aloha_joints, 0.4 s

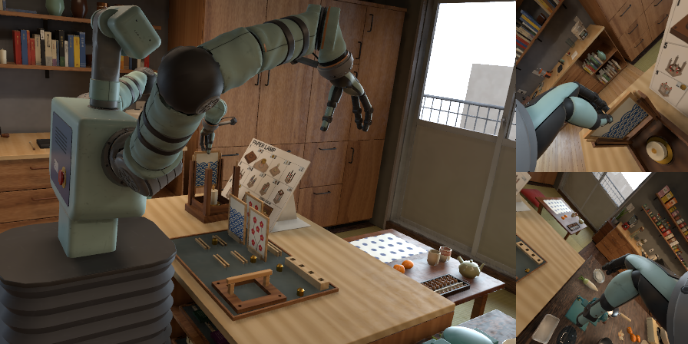R joints 36 129 -9 104 145 -82 41, 380 -407 525, 0 0 -100, 100 0 0, 81, tips 13 -10 103, 18 89 104, 3 89 105. L joints 100 70 -116 68 112 -89 136, 550 517 244, 4 -7 -100, 1 -100 7, 0, tips 13 -33 104, 18 -47 104, 4 -46 103. Torso joints 305. Base. Camera -251 -1069 664, 53 80 -27, 84 -53 8
[1.742, 1.230, -2.026, 1.194, 1.947, -1.554, 2.380, 0.01, 0.013, -0.033, 0.104, 0.018, -0.047, 0.104, 0.004, -0.046, 0.103, 0.630, 2.254, -0.153, 1.816, 2.538, -1.423, 0.709, 1.00, 0.013, -0.010, 0.103, 0.018, 0.089, 0.104, 0.003, 0.089, 0.105, 0.305, 0.000, 0.000, 0.000]

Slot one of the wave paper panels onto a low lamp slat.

[1.675, 1.203, -2.022, 1.182, 1.905, -1.485, 2.390, 0.00, 0.013, -0.044, 0.101, 0.018, -0.041, 0.102, 0.004, -0.042, 0.100, 0.631, 2.254, -0.154, 1.816, 2.538, -1.423, 0.709, 1.00, 0.013, -0.010, 0.103, 0.018, 0.089, 0.104, 0.003, 0.089, 0.105, 0.305, 0.000, 0.000, 0.000]
